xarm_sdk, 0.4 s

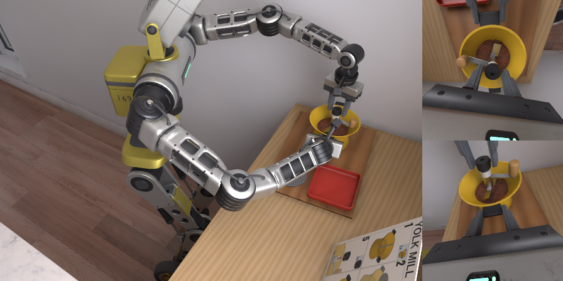R 563 8 103, 25 81 -53, 96 -30 0, 40. L 594 107 154, 0 0 -100, -82 57 0, 42. Base. Camera 369 -867 955, -16 69 -71, 98 17 -6
right.set_servo_cartesian([562.9, 7.9, 102.5, -179.5, -58.0, 72.4])
right.set_gripper_position(306)
left.set_servo_cartesian([594.3, 107.2, 154.0, -179.9, 0.2, -124.7])
left.set_gripper_position(325)
base.move(0.0, 0.0, 0.0)

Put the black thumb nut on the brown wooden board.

right.set_gripper_position(3)
left.set_servo_cartesian([594.1, 107.4, 154.1, -180.0, 0.0, -180.2])
